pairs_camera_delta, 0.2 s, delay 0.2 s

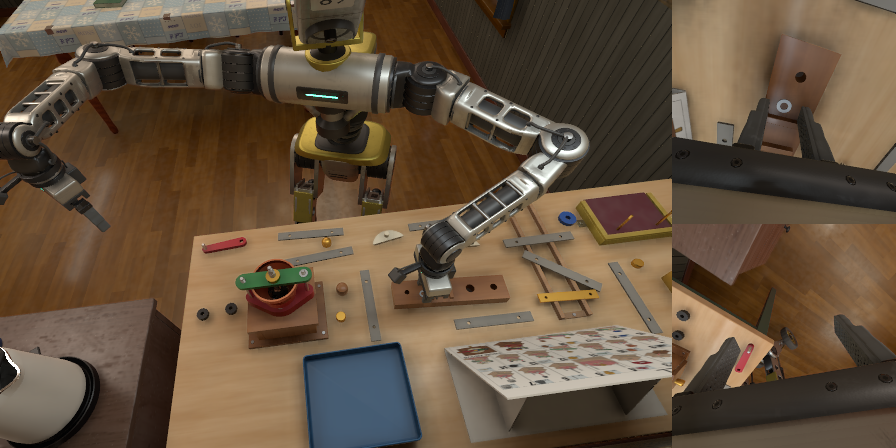R -543 -23 784, 4 57 82, -82 -45 35, 107. L 205 153 832, 5 57 82, -11 -81 57, 33. Base. Camera 827, -4 -57 -82

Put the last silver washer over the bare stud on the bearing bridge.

L: position x=+0 y=+7 z=+10 rotation rx=-0.1 ry=-0.1 rz=+0.0 | base forward=+0 left=+0 turn_left=+0.0
